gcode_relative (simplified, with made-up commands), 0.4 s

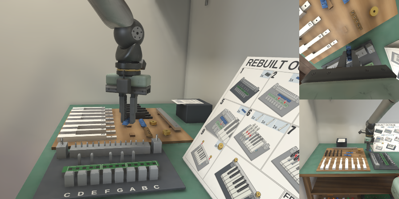R 220 -418 87, 0 -1 -100, -45 -89 0, 15. Base. Camera -345 -347 262, 95 -22 -21, -21 -98 4

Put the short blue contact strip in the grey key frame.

G91 G1 X-70.1 Y24.0 Z0.1 A0.2 B-0.2 C-39.5 S13.0
